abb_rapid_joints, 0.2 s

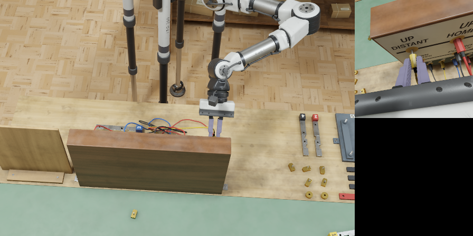R joints -21 103 89 121 120 63 -71, 672 -371 235, 52 -48 -71, -66 -75 1, 13. Torso joints 680. Base. Camera 1234 -1007 1596, -42 36 -83, 62 79 3
MoveAbsJ [-21.3,103.0,89.0,121.1,120.1,63.0,-70.6], vmax, fine, tool0;
g_MoveTo 13.1;
Set_torso [679.6];
Set_base [0.0,0.0,0.0];

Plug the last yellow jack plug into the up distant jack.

MoveAbsJ [-19.8,102.6,89.7,118.3,120.7,62.2,-69.5], vmax, fine, tool0;
g_MoveTo 0.0;
Set_base [-0.1,0.1,0.0];
